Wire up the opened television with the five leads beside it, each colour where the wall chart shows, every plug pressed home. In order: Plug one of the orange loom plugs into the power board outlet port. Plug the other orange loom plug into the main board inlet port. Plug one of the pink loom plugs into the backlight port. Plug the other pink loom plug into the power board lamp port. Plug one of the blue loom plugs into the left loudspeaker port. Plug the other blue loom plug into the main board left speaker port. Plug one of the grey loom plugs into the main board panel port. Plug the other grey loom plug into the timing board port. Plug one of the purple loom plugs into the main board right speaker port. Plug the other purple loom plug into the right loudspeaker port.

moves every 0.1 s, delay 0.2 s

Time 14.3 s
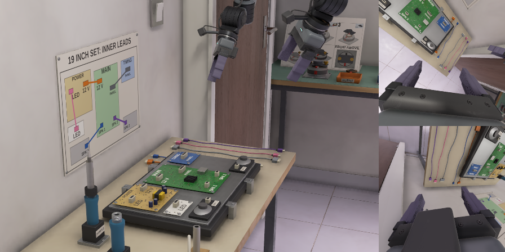C518 R519607717469589466510468406094e562531817 L565580631459587527488465593094e665507627

hold
B501502498
B502506494
B504511487
B506516481
B508522474
B510528468
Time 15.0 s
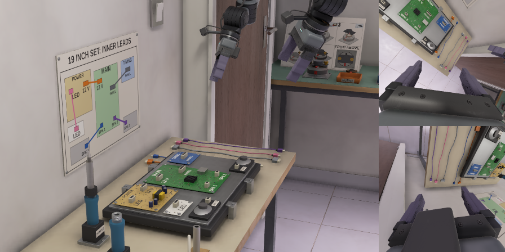C518 R521607717468589467508468406094e565531816 L565580631459587528491465593094e665507625

B512533463
B514537457
B516541452
B518546447
B520550442
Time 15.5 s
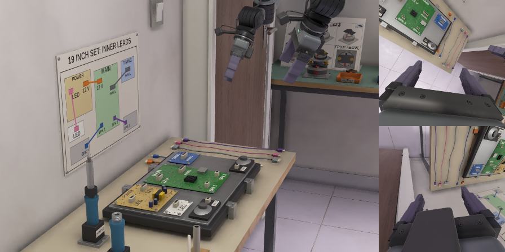C518 R534607717463589473493468406094e595531808 L563580625464587534506465594094e661507602

B522553437
B523556434
B524559431
B525561429
B526564426
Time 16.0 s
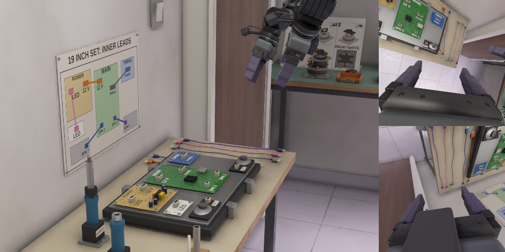C518 R553607713458589482470468410094e634531786 L559580617474587542528465590094e648507571

B527565424
B528566422
B528567421
B528567421
B528567421
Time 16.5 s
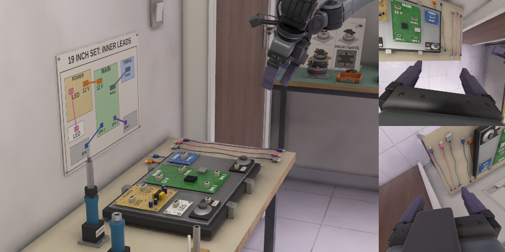C518 R574607702454589495445468423094e673531749 L552580608487587548553465577094e624507539

B528566422
B528565424
B527564425
B525562427
B524559430
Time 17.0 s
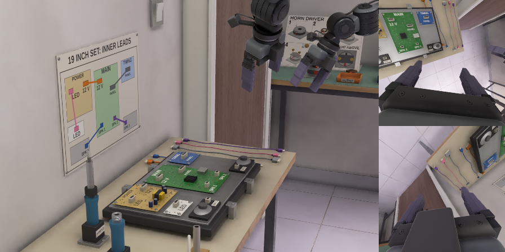C518 R591607686455589509425468442094e699531701 L542580602502587549573465559094e591507515

B523556434
B522554438
B520550442
B518546446
B516542451
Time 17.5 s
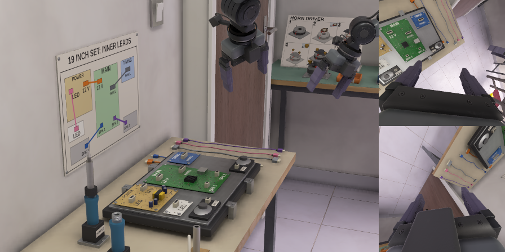C518 R600607670458589519414468461094e709531665 L534580599513587548585465540094e564507505

B515538456
B513533461
B510528467
B508523473
B506518480
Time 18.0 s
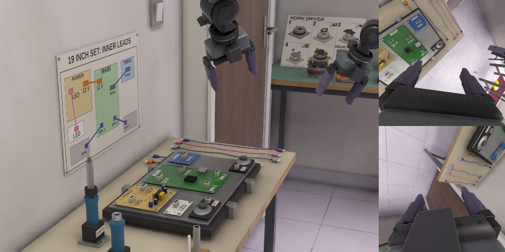C518 R605607656462589526408468477094e711531627 L527580599521587545591465524094e536507500

B504512486
B503507492
hold
hold
hold
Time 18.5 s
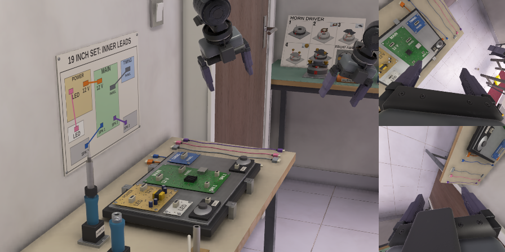C518 R606607653464589528407468482094e710531619 L525580599523587544592465520094e530507500

hold
hold
R490499498496507503460 L498501500503500503460
R478498495492515507460 L497502501507499505500
R464498492488523511460 L496502500509498507500
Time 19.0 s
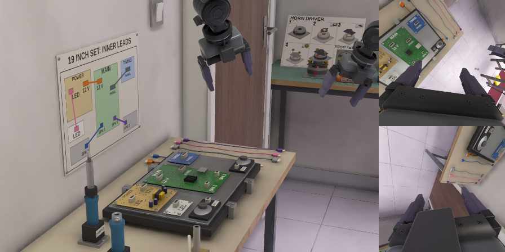C518 R605607653463589528407466486094e709532618 L525580600522587545592467519094e530507498

R454497491484528513500e461531468 L495502501510497508500
R445497493483530513460e450534466 L494502501512496510500
R441497496483529513472e443532471 L493503501514495512500
R440497498484526511500e441528480 L492504501514494513500
R441497501485523509500e445526499 L492503501513492513500
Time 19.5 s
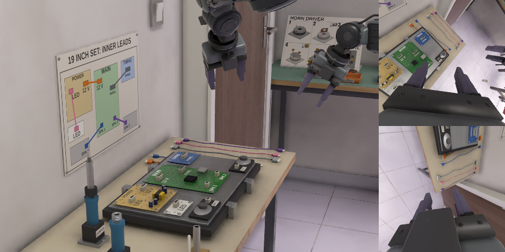C518 R582605649457587523421451537054e692545605 L522581600507579561595477519058e534512488

R441496504486520509500e447522506 L491503500513490513500
R442497505487519508500e448518511 L492504500513488513500
R442498505488518507500e448514514 L492504498511486512500
R441498507489516506500e448510514 L490503498509484510500
R441497508489515506500e446506512 L490504498508483509500
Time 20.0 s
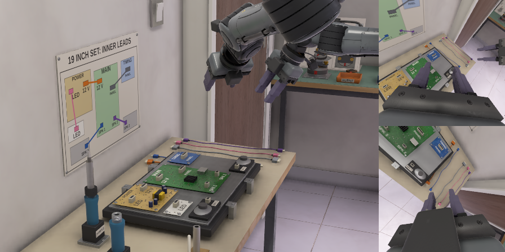C518 R549604650451585519454456577036e661558603 L518583600477561576594495533054e543522475

R442497509489515506500e447502512 L491504497507482508500
R443498509489514506500e449499515 L492505496505480506500
R442498509490514505500e451495518 L491506496503479504500
R442498510490513505500e449491517 L492506496501479502500
R442497510490512505500e450487518 L492506495501480500500
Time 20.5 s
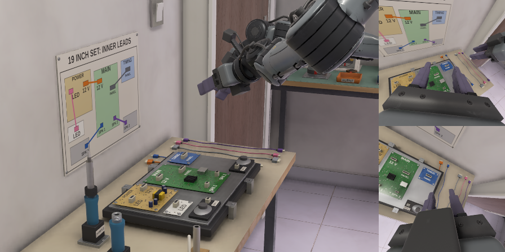C518 R513603655446583516486473595036e626560613 L512586598441547566575502566054e555536476

R443498511490512505500e448482516 L493507494500480499500
R443498512490512504500 L494506495499481498500
R444499511491512504500 L495505496499483496500
R447498510491511504500 L496505497499486496500
R459499507493509503500 L497504498499489497500
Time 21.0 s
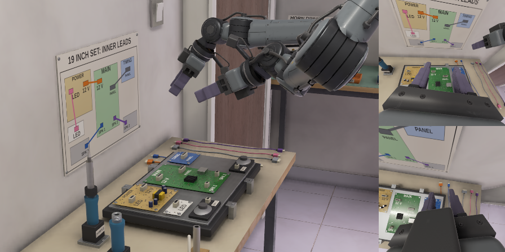C518 R484602660443581513508490599036e602552620 L509589595424548544550501586054e559543485

R472499505496506502500 L498503498499492497500
R487501502498503501500 L499502498499495498500
hold
hold
hold
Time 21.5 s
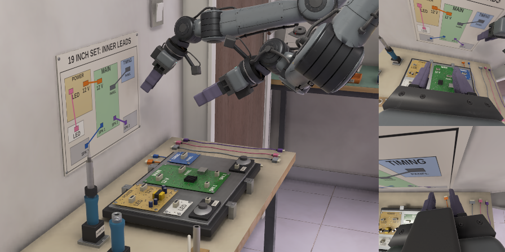C518 R467601663441580513521500598036e583537627 L507590593421553531536500593054e560546493

hold
hold
R501502500 L500501500
R500506500e500506499 L500505500e499505500
R500512500e500512499 L500512500e499512500
R500517500e500518499 L501517500e500518500
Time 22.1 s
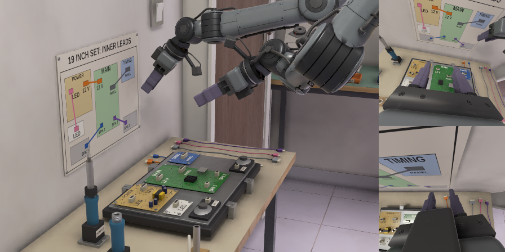C518 R468602663441580513521500598036e583537627 L507591593421553530536500593054e560546494

R500522500e500520501 L501522500e501521500
R500527500e500520502 L500526500e501522500
R500525500e500520501 L500525500e501521500
R500521500e500520500 L500522501e501521500
R500520500e500520500 L500520500e500520500
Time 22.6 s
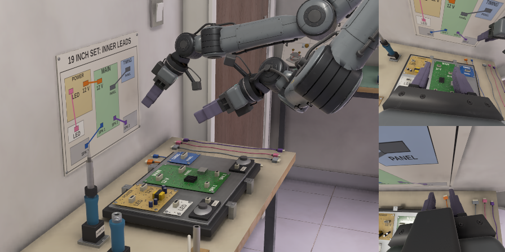C518 R468614663441580513521500598036e583546627 L507603593421553530536500593054e560555494

R500519500e500521500 L500519500e499520499
R500519500e500521500 L500519500e499520499
R500520500e500521500 L500520500e500520500
R500521500e500520500 L500521500e500520500
R500520501e500520500 L500520500e500520500
